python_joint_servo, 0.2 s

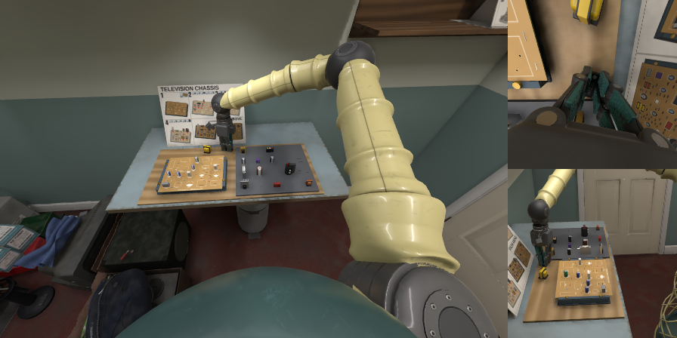R joints 112 33 49 87 -68 -63 -10, 846 -219 36, 0 1 -100, 78 -62 -1, 14. Torso joints 579. Camera 124 -35 628, 63 -29 -72, -42 -91 0
arm.servo_j([1.947, 0.580, 0.848, 1.513, -1.182, -1.107, -0.178])
arm.gripper.move(0.014)
torso.move(0.579)

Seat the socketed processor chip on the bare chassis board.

arm.servo_j([1.948, 0.587, 0.866, 1.515, -1.189, -1.125, -0.174])
arm.gripper.move(0.000)
